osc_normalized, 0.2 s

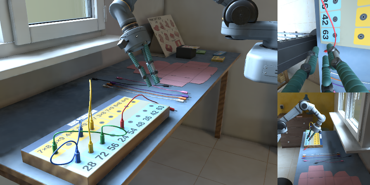R 459 182 125, -52 10 -85, 69 64 -34, 24. Camera 58 1030 430, 45 -82 -35, -88 -48 0

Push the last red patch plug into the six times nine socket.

[-0.037, -0.149, -0.158, 0.085, -0.049, 0.360, 0.62]
